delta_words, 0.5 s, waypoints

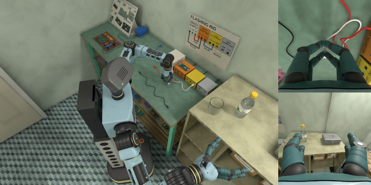R 281 685 205, 92 7 39, 40 -18 -90, 112, tips 19 -66 131, 19 66 131, -19 66 131, -19 -66 131. L 147 1105 953, 0 100 0, 86 0 50, 0, tips 19 3 130, 19 -6 130, -19 -7 132, -19 7 132. Base. Camera 1157, -6 80 60, 100 7 0

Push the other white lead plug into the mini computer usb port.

R right 0 L right 51 up 47 near 40 ccw 25 tipleft 1t500480488i500528480m500533477r500467477 B500500500
